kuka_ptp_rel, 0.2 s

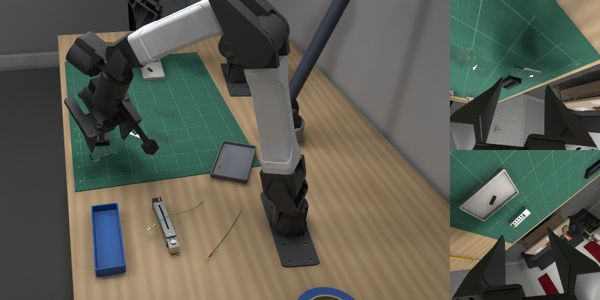R joints -27 -18 126 47 61 -5, 316 -339 118, 55 27 -79, 13 90 40, 75. L joints 31 16 106 30 78 -22, 402 69 50, 29 -43 -86, 83 56 0, 75. Camera 314 953 660, -15 -80 -58, -99 14 6

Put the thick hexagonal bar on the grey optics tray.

L: PTP_REL {A1 -0.55, A2 1.68, A3 -1.53, A4 0.23, A5 -1.10, A6 -1.99}
